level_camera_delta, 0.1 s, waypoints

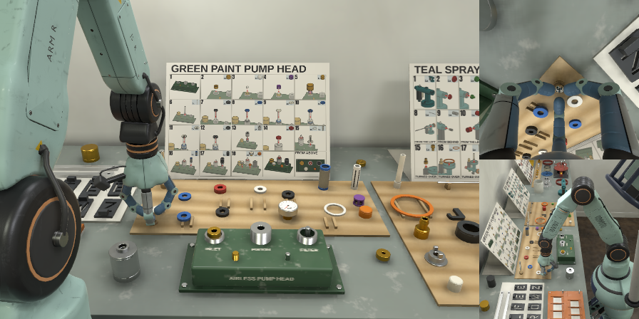R -187 484 694, 0 100 0, -18 0 98, 16, tips 0 -16 133, 14 8 133, -14 8 133. Base. Camera 501, 0 45 89, 100 0 0

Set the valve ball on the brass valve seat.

R500511500500500500492t500501498i497498498m503498497 B500500500
